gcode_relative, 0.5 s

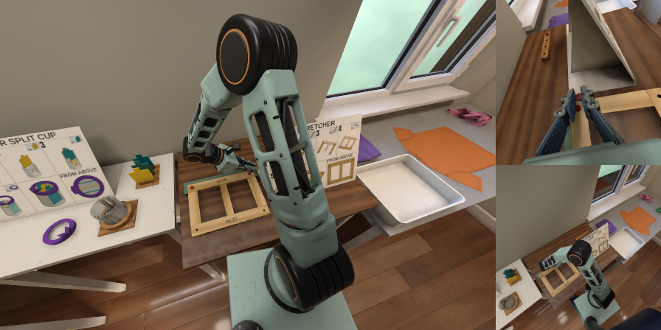R 437 32 81, 16 -72 -68, -98 -22 -1, 14. Base. Camera -5 123 642, 63 -10 -77, -16 -99 0

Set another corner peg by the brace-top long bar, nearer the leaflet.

G91 G1 X-111.9 Y8.4 Z0.6 A0.0 B0.0 C0.0 S0.0
